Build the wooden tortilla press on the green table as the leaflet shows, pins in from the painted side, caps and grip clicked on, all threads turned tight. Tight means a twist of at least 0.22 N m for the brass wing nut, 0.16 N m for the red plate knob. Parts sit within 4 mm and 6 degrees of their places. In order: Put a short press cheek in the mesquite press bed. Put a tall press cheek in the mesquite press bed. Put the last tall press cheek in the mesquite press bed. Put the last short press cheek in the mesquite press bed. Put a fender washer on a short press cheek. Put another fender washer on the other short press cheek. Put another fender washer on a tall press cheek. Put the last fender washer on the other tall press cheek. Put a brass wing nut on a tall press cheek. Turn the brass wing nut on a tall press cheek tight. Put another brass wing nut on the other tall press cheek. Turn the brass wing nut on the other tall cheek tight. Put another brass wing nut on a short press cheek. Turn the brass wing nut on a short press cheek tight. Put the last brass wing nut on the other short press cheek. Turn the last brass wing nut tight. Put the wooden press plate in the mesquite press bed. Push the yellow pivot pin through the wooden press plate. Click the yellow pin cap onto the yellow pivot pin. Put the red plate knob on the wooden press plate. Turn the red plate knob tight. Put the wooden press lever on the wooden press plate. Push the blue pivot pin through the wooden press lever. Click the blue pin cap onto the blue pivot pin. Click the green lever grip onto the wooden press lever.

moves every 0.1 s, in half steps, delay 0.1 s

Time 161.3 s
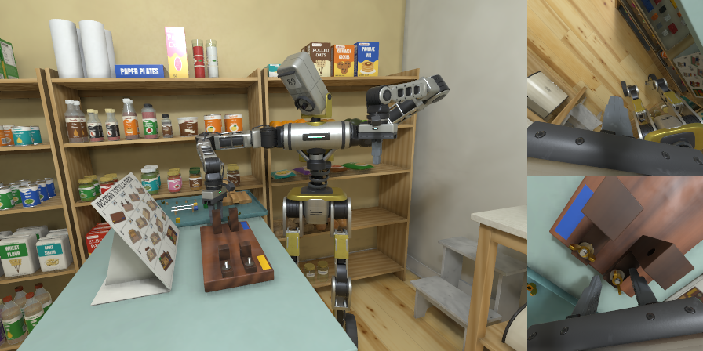C511 R450598508500600500467500406046e431527576 L594544482500600500422500563000e657483516

R480498525500502500500
R486500530
R500500534
R516500531
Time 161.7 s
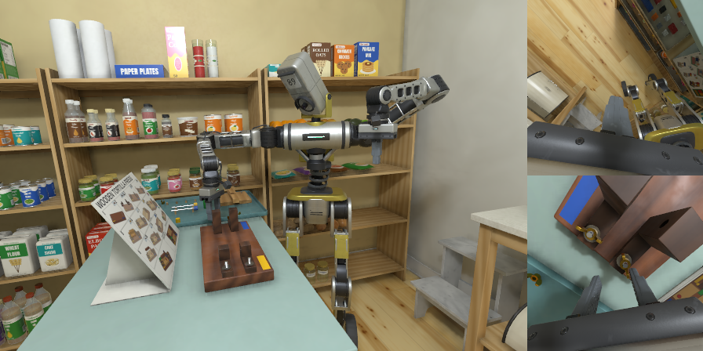C511 R447597514500600500465500406047e431526582 L594544482500600500422500563000e657483516

R526502525
R532502511
R534502497
R534500487
